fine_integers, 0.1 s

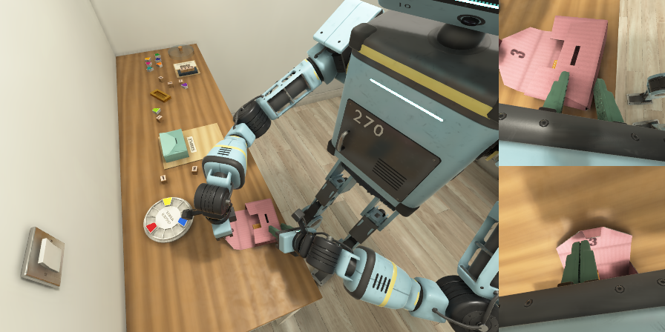R 520 -120 862, -7 1 -100, -30 -95 1, 0. L 373 -35 852, 2 -74 -67, -92 24 -30, 36. Base. Camera 621 171 1573, -34 -51 -79, -83 55 0
52042,-12018,86166,-31011,4716,1149,0,37304,-3538,85203,14146,-21017,9508,3584,0,0,0

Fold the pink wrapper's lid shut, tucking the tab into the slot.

53706,-13004,86238,-30897,5313,820,500,37273,-3559,85016,14164,-21004,9455,3566,6,24,6
